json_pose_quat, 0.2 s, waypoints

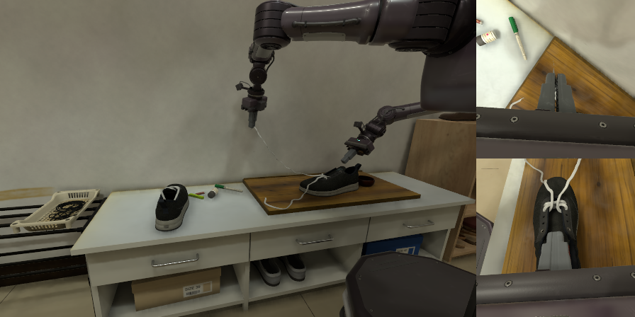R 494 -5 556, -9 76 -64, 99 12 0, 0. L 613 397 705, 30 -1 -95, 51 -85 16, 2. Base. Camera -331 704 808, 94 -25 -25, -25 -97 2
{"right": {"position": [0.494, -0.005, 0.556], "rotation": [0.315, -0.603, -0.677, -0.280], "gripper": 0.000}, "left": {"position": [0.613, 0.397, 0.705], "rotation": [0.045, 0.950, 0.273, 0.143], "gripper": 0.002}, "base": [0.000, 0.000, 0.000]}

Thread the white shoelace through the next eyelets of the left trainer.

{"right": {"position": [0.493, -0.005, 0.556]}, "left": {"position": [0.609, 0.360, 0.681], "rotation": [0.060, 0.955, 0.261, 0.126], "gripper": 0.004}}
